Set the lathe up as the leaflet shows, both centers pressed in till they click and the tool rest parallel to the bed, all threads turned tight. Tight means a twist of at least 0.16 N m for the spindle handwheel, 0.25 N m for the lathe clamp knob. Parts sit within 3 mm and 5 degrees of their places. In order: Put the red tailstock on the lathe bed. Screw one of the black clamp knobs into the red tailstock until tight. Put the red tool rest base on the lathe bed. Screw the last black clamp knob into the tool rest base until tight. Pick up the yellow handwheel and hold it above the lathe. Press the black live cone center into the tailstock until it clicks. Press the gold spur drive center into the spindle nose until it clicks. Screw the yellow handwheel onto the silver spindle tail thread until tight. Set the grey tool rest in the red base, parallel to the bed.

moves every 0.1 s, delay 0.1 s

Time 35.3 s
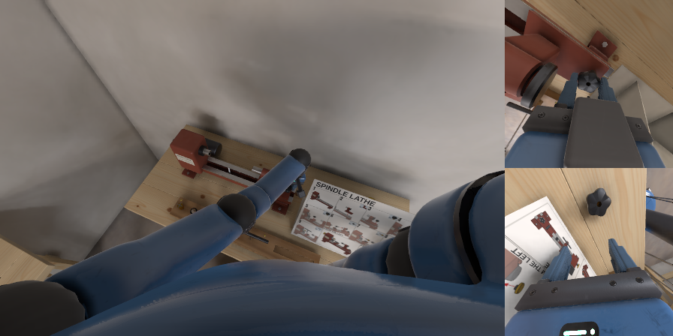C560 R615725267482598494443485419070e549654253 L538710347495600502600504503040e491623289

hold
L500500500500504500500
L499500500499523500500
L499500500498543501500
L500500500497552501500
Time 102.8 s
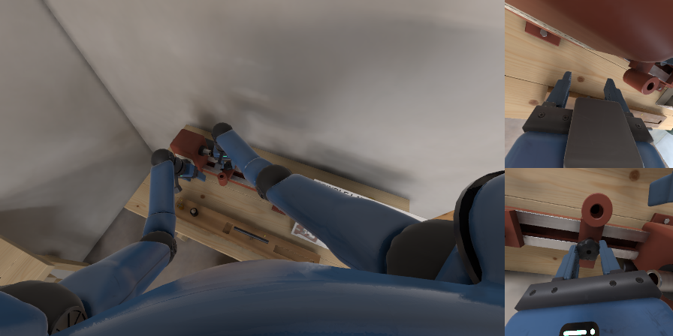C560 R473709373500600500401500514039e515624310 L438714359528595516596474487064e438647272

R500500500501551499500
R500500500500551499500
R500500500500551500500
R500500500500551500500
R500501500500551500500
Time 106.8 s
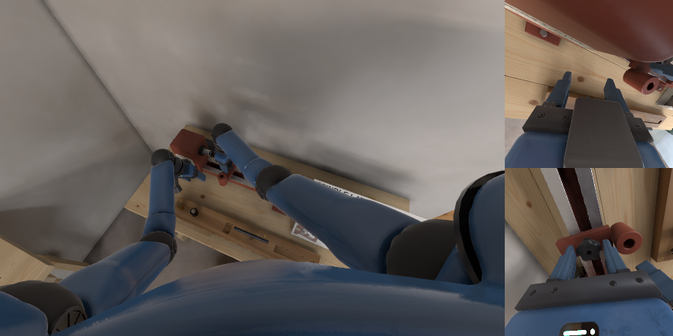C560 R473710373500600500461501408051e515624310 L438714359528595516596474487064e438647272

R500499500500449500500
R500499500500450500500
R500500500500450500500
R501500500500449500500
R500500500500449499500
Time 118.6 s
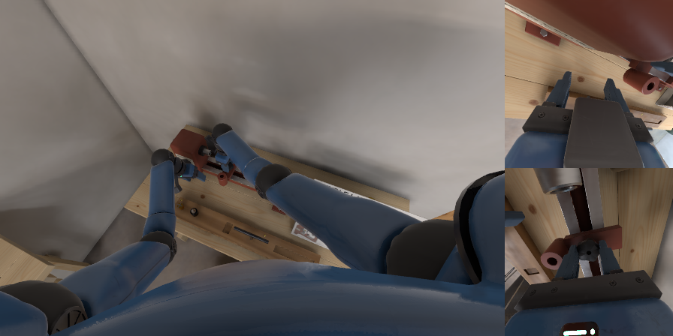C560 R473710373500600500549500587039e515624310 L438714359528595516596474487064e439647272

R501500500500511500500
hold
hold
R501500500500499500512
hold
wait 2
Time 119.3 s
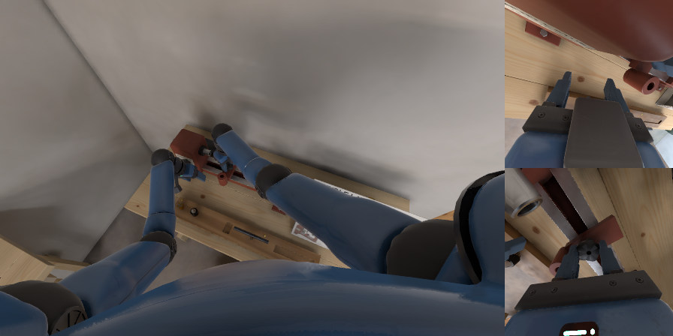C560 R473710373500600500570500571039e515624310 L438714359528595516596474487064e439647272

hold
R500500499
R499500499500496500500
R499500499500478500500
R499499500500460500500
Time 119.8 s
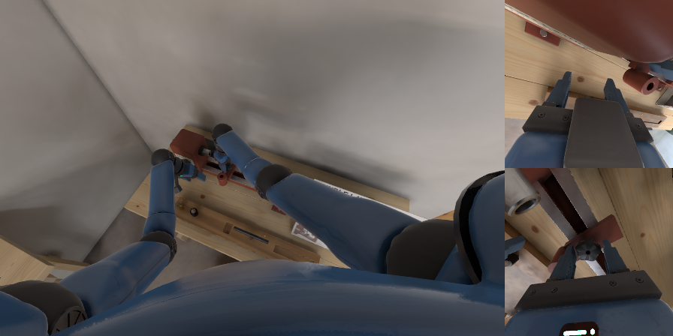C560 R473710373500600500568500573051e515624310 L438714359528595516596474487064e438647272

R500499500500451500500
R500499500500449500500
R501500500500449500500
R500500500500449500500
R500500500500449500500
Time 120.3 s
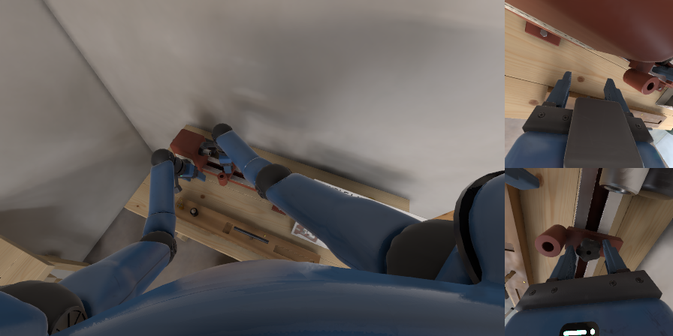C560 R473710373500600500488500599051e515624310 L438714359528595516596474487064e438647272

R500500500500449500500
R500500499500449499500
R500499499500450500500
R500499500500450500500
R501500500500449500500
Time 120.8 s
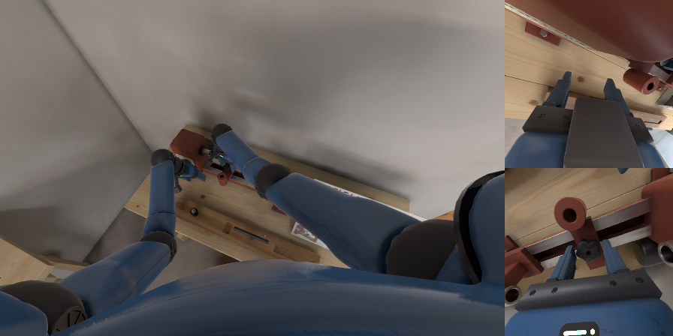C560 R473710373500600500411500546051e515624310 L438714359528595516596474487064e438647272

R500500500500449500500
R500500500500449500500
R500499500500449500500
R500499499500449499500
R500500499500449499500
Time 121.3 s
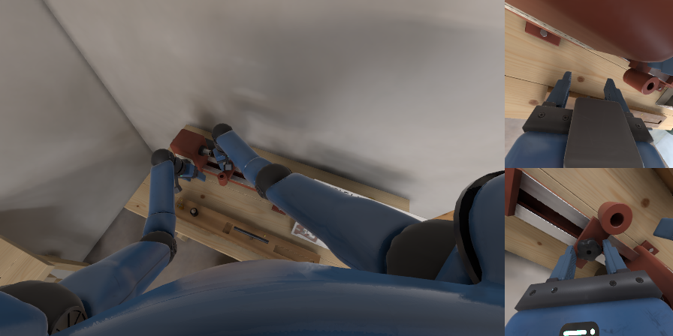C560 R473710373500600500412500453051e515624310 L438714359528595516596474487064e438647272

R500500500500449500500
R500500500500449500500
R501500500500449500500
R500499500500449500500
R500499500500449500500
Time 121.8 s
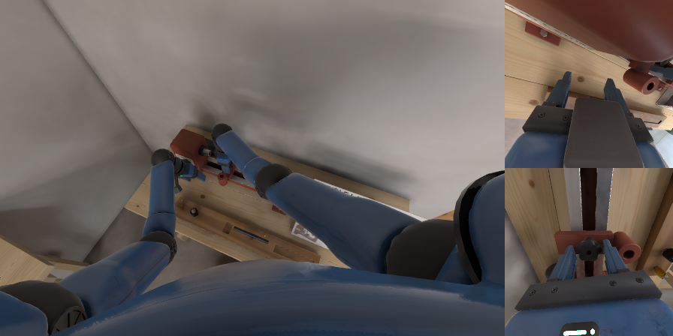C560 R473710373500600500488500401051e515624310 L438714359528595516596474487064e438647272

R500500499500449500500
R500500500500449500500
R500500500500449500500
R500499500500453500500
R500500499500471500500
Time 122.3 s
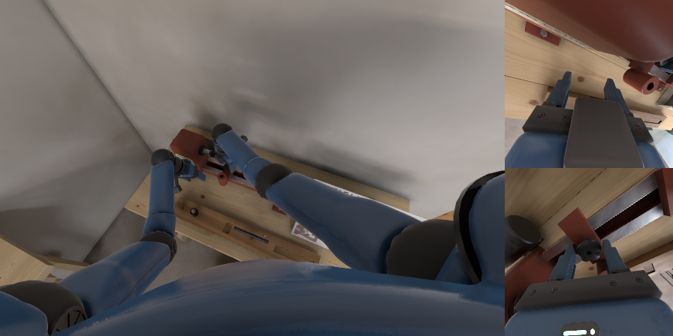C560 R473710373500600500575500434051e515623311 L438714359528595516596474487064e438647272

R500500500500490500500
hold
R500499500
hold
R500500499500500500460
R500500500500500500460
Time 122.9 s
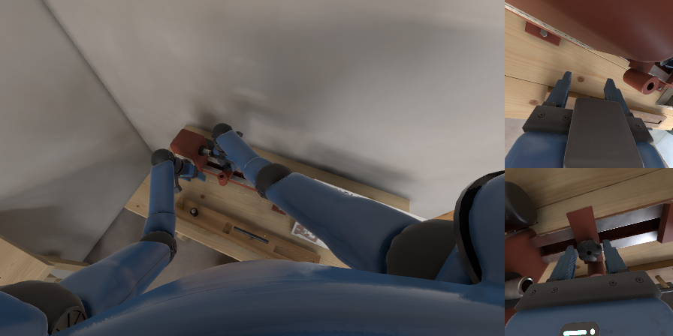C560 R473710373500600500590500456051e515623310 L438714359528595516596474487064e438647272

R500500500500500500460
R500499500500500500460
R500499500500500500461
hold
R500499500500504500500
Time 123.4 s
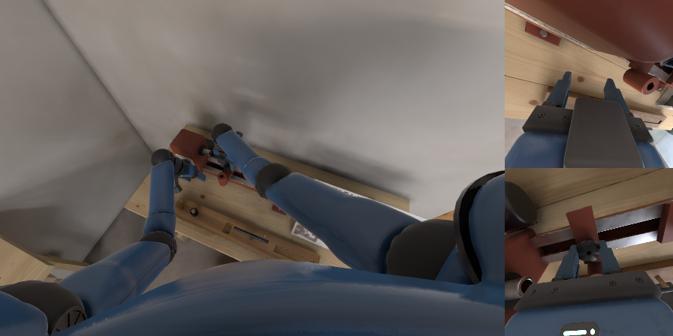C560 R473710373500600500590500456039e515623310 L438714359528595516596474487064e438647272

R500499500500523500500
R500499500500543500500
R500499500500552500500
R500500500500554500500
R500500500500554500500
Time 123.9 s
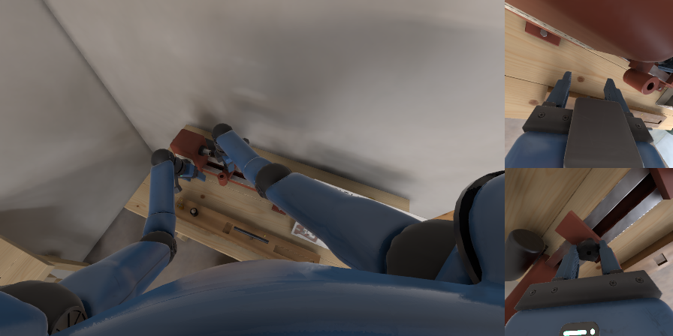C560 R473710373500600500545500411039e515623311 L438714359528595516596474487064e438647272

R500500500500554500500
R500500500500554500500
R500500500500554500500
R500500500500554500500
R500500500500553500500
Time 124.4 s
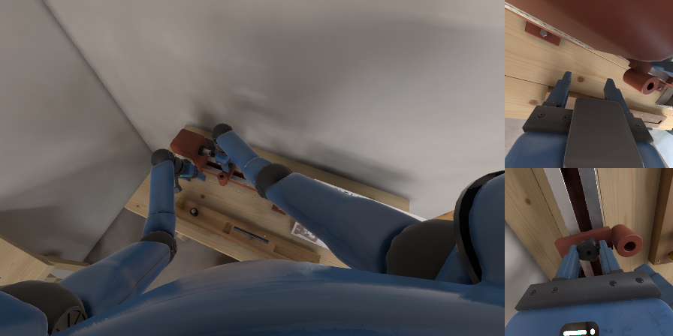C560 R473710373500600500447500415039e515624311 L438714359528595516596474487064e438647272

R500500500500554500500
R500500500500554500500
R500500500500554500500
R500500500500554500500
R500500500500554500500
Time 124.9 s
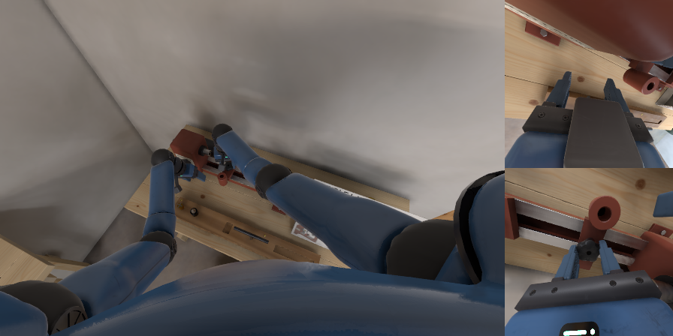C560 R473710373500600500400500500039e515624310 L438714359528595516596474487064e438647272

R500500500500554500500
R500500500500554500500
R500500500500554500500
R500500500500554500500
R501500500500554500500
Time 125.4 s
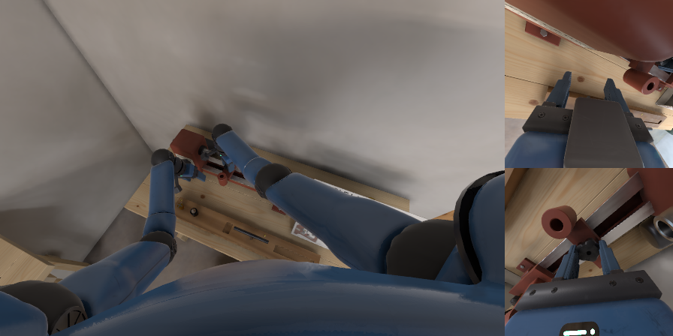C560 R473710373500600500448500585039e515623311 L438714359528595516596474487064e438647272

R501500500500554500500
R501500500500554500500
R500500500500554500500
R500500500500551500500
R500500500500533500500
